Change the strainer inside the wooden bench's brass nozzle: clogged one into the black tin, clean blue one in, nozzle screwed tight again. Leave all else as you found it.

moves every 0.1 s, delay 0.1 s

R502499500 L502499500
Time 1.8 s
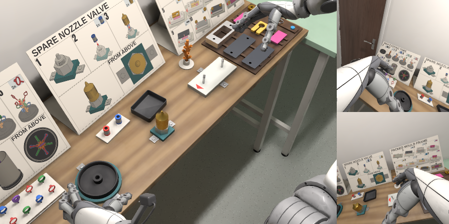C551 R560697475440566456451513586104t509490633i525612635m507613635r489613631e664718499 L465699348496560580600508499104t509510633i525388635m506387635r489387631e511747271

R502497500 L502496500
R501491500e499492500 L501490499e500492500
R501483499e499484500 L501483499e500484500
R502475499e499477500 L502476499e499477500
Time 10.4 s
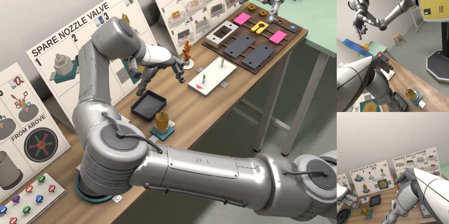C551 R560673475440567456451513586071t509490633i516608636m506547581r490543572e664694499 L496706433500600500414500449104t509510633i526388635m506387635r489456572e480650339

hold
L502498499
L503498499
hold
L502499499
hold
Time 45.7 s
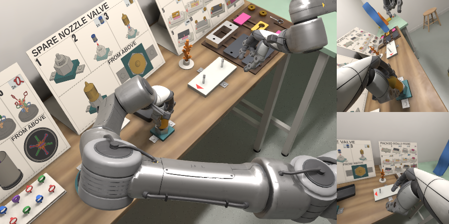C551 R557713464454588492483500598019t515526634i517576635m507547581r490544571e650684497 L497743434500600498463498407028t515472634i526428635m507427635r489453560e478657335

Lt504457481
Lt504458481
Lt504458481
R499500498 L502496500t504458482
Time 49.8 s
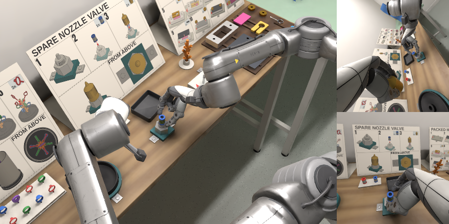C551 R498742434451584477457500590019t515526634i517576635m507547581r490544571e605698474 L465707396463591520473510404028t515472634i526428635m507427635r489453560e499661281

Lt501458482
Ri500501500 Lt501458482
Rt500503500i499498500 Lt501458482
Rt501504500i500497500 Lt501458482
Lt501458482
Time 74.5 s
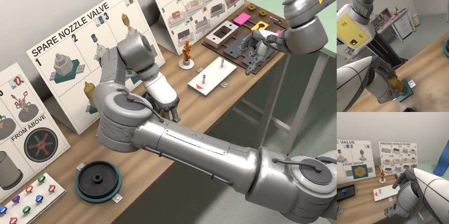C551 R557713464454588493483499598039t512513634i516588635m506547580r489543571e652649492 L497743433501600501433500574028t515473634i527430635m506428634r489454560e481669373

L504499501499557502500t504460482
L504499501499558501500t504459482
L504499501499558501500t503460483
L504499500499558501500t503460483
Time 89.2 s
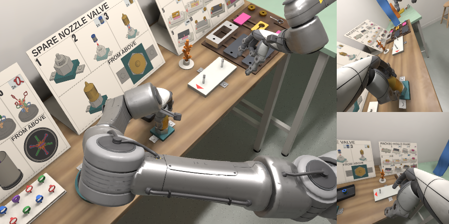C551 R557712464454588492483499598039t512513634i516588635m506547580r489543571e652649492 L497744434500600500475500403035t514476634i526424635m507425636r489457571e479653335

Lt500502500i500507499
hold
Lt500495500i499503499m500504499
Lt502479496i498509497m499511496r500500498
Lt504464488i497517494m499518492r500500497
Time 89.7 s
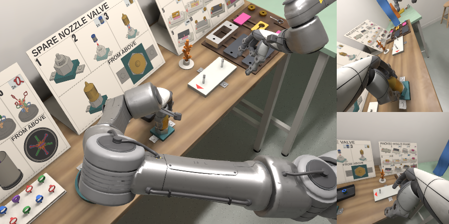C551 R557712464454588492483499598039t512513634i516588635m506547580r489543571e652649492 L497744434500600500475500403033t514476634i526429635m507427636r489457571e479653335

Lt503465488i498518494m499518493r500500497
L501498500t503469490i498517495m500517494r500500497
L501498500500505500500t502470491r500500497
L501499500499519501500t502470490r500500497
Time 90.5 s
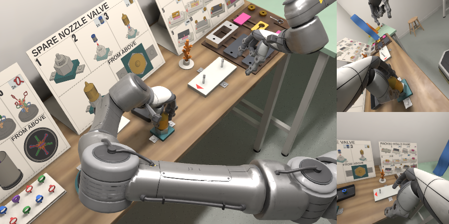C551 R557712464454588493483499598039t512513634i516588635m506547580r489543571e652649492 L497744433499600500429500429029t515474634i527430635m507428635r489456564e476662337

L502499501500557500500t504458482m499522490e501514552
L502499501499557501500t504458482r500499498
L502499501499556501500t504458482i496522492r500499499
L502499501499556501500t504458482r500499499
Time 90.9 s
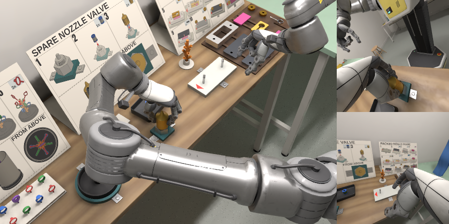C551 R557712464454588493483499598039t512513634i516588635m506547580r489543571e652649492 L497744433500600501400500503028t515474634i527431635m507428635r489454561e476669354

L503499502499557501500t504458482
L503499502499557501500t504458482e517497550
L504499502499557501500t504458482
L504499501499557501500t504458482
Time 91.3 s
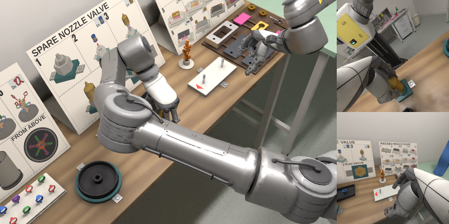C551 R557713464454588493483499598039t512513634i516588635m506547580r489543571e652649492 L497744433501600501433500574028t515474634i527430635m507428635r489454560e481669373

L504499501499557501500t504458482
L505499501500557501500t504458482e513484521
L505498501500558502500t504458482e515473518
L505498501500558501500t504459482e513471511
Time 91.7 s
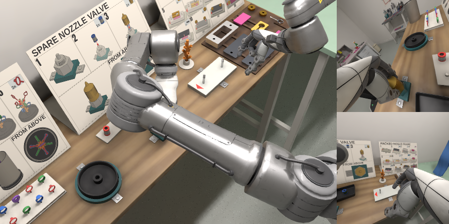C551 R557712464454588492483499598039t512513634i516588635m506547580r489543571e652649492 L496744433501600501507499600028t515473634i527430635m507428635r489454560e485664382

L505498501500557501500t504459482e508476502
L505498500500557501500t504459483i495523491
L505498500500557501500t504460483
L504498499500557500500t504460483
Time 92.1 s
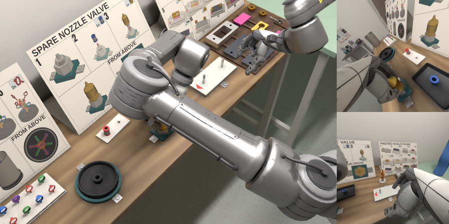C551 R557713464454588492483499598039t512513634i516588635m506547580r489543571e652649492 L497744434500600500578500563028t515473634i527430636m507428635r489454560e488654383

L504498499500557500500t504460483
L504498499500557500500t504460483
L504498499500557500500t503460483
L504498499500557500500t503460483
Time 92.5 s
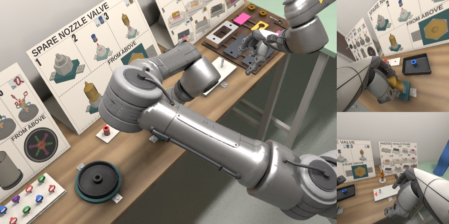C551 R557712464454588492483499598039t512513634i516588635m506547580r489543571e652649492 L497744434500600499599500487028t515473634i527429636m506427635r489454560e485648370

L503498498501555500500t503460483
L503498498501548499500t503460483
L503498498501540499500t503460483
L502498499501533500500t503460483e499499475
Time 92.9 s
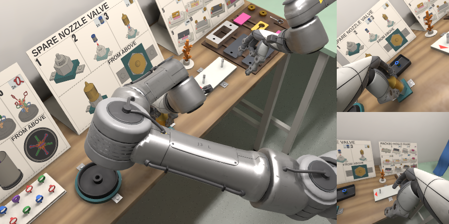C551 R557712464454588492483499598039t512513634i516588635m506547580r489543571e652649492 L497744434500600499566500425028t515473634i526429636m506428635r489454560e481648350

L502498499501524500500t503460483
L503498500501513499500t503460483
Lt503460483i496526490
L503498500500503500500t503460483
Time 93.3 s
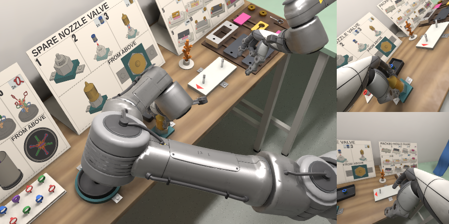C551 R557712464454588492483499598039t512513634i516588635m506547580r489543571e653649492 L497744434500600500544500410028t515473634i526428636m505429635r489454560e481648342

Lt502460483
Lt502460483
Lt501474492i498516495m501513495
L503498500500501500500t500495499i500503499m500502499
Lt500501500i500499500m500499500
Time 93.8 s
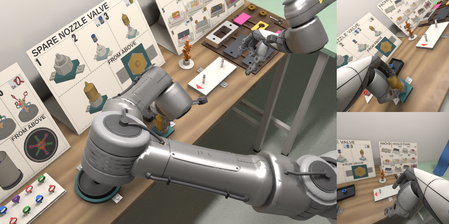C551 R557712464454588492483499598039t512513634i516588635m506547580r489543571e652649492 L497744434499600500544500410028t515473634i525428636m505429635r489454560e481648342

L503499500500500500500
L503499499500499499500t500500499i500499500
L502499499500498500500t500500499m500500499
L502494499t500503500i500496500m500498500
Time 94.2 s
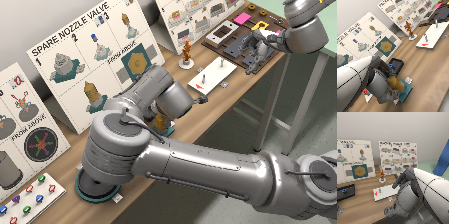C551 R557712464454588492483499598039t512513634i516588635m506547580r489543571e652649492 L497744434500600500545500411033t514475634i525426636m504426636r489454560e481648342

L502483499t499506500i500493499m501493499r500502504
L501470499t499508500i500491499m502489499r500503507
L499460497t499508501i500490500m502488500r500502508
L493458489502500503500t499509500i500490500m501489500r500501506
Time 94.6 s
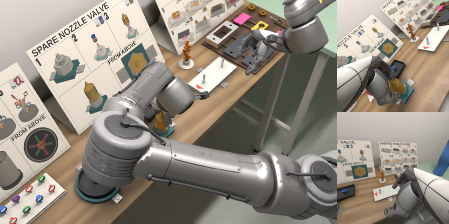C551 R557713464454588492483499598039t512513634i516588635m506547580r489543571e652649492 L497738434499600500546500411045t514480633i525419635m505419635r489456564e481645340

L482468475505501508500t498509500i500490500m501491500r500500504
L472479462507502512500t499509500i500491500m500492500r500500503
L466487456508502514500
L465489455508502515500
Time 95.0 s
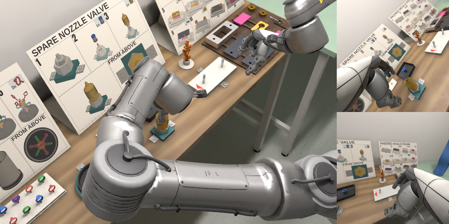C551 R557712464454588492483499598039t512513634i516588635m506547580r489543571e652649492 L490725425490599506545510411068t512491634i525407635m507406635r489457570e484645320

L466490455508502515500
L469491459508501513500
L476493467506501510500
L484495478504501507500
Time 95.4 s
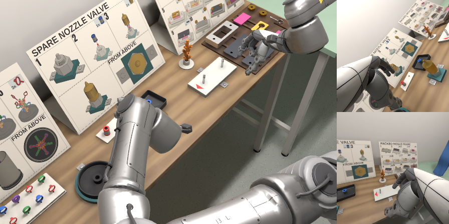C551 R557712464454588492483499598039t512513634i516588635m506547580r489543571e653649492 L475720407470594519538530413074t511494634i525404635m506404635r489456571e492654292

L492497490502500504500e506509489
L498499497
hold
hold
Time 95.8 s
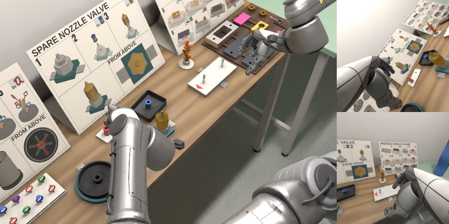C551 R557712464454588492483499598039t512513634i516588635m506547580r489543571e653650493 L470719401464591523535536414074t511494634i525404635m506404635r489456571e497658284

hold
hold
hold
hold
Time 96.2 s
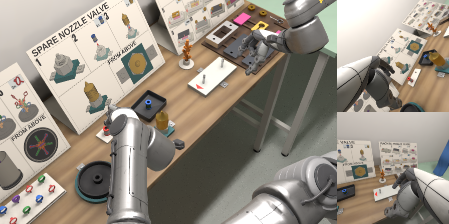C551 R557712464454588492483499598039t512513634i516588635m506547580r489543571e653649492 L470719401464591522536535414074t511494634i525404635m506404635r489456571e497658284

hold
hold
hold
hold
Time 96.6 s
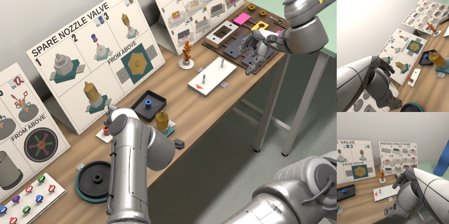C551 R557712464454588492483499598039t512513634i516588635m506547580r489543571e653649492 L470719401464591522536535414074t511494634i525404635m506404635r489456571e497658284

done
